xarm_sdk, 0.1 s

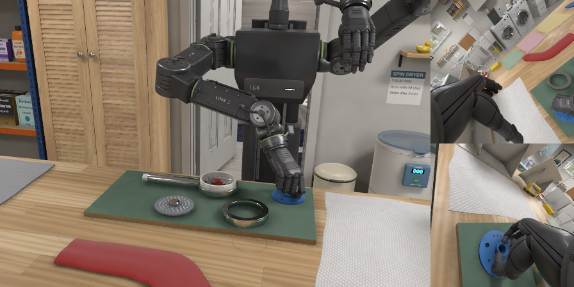R 553 59 16, 0 -1 -100, 77 63 -1, 10, tips 15 23 91, 16 54 92, 5 37 56, -8 33 51, -17 33 46. L 548 155 334, 0 0 -100, -100 0 0, 81, tips 13 10 103, 18 -89 104, 3 -90 105, -11 -90 102, -24 -88 86. Camera 1423 20 446, -93 -15 -33, -17 99 2
right.set_servo_cartesian([552.8, 59.3, 15.9, -179.7, 0.1, 129.4])
right.set_gripper_position(107)
right.move_thumb(14.5, 22.7, 90.6)
right.move_index(15.6, 54.0, 91.7)
right.move_middle(5.4, 36.8, 56.1)
right.move_ring(-7.8, 33.3, 50.6)
right.move_little(-17.4, 33.3, 45.7)
left.set_servo_cartesian([547.6, 154.6, 334.1, 179.9, 0.0, -90.0])
left.set_gripper_position(850)
left.move_thumb(12.6, 10.3, 103.3)
left.move_index(17.7, -89.0, 104.3)
left.move_middle(3.4, -89.5, 105.2)
left.move_ring(-10.5, -90.1, 102.1)
left.move_little(-23.7, -87.9, 85.7)

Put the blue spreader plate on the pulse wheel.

right.set_servo_cartesian([552.7, 59.3, 22.1, -179.6, 0.1, 129.4])
right.set_gripper_position(0)
right.move_thumb(15.1, 30.5, 88.1)
right.move_index(16.7, 45.3, 88.0)
right.move_middle(5.4, 36.8, 54.7)
right.move_ring(-7.8, 33.3, 48.7)
right.move_little(-17.4, 33.3, 43.7)
left.set_servo_cartesian([547.7, 154.8, 334.0, 180.0, 0.0, -90.0])
